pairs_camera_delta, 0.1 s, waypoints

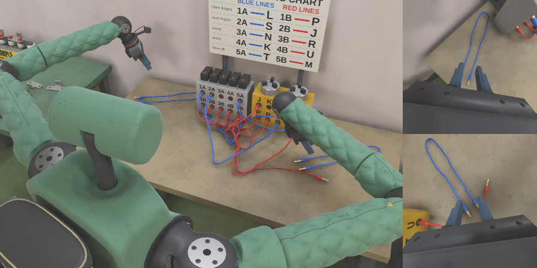R 387 45 1431, 53 69 50, -13 64 -76, 34. L -233 -303 1757, 45 63 64, 20 63 -75, 27. Base. Camera 1076, -3 -76 -65

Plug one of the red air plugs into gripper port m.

R: position x=+22 y=+47 z=-18 rotation rx=+0.7 ry=+14.9 rz=+13.2 | L: position x=+0 y=+0 z=+1 | base forward=+0 left=+0 turn_left=+0.0
